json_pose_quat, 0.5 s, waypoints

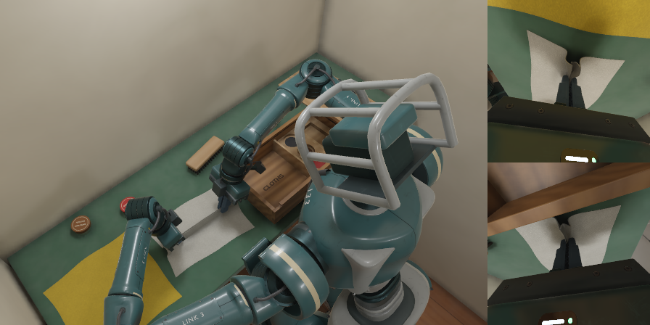R 346 126 31, 3 28 -96, -100 7 -1, 3. L 359 278 32, -2 -27 -96, 100 -8 0, 3. Base. Camera -132 481 1013, 45 -41 -80, -69 -72 -2
{"right": {"position": [0.346, 0.126, 0.031], "rotation": [0.109, -0.674, 0.725, 0.095], "gripper": 0.003}, "left": {"position": [0.359, 0.278, 0.032], "rotation": [0.093, 0.727, 0.673, -0.098], "gripper": 0.003}, "base": [0.000, 0.000, 0.000]}

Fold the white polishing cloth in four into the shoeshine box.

{"right": {"position": [0.340, 0.119, 0.126], "rotation": [0.132, -0.741, 0.654, 0.072], "gripper": 0.005}, "left": {"position": [0.353, 0.271, 0.122], "rotation": [0.119, 0.787, 0.600, -0.085], "gripper": 0.001}}
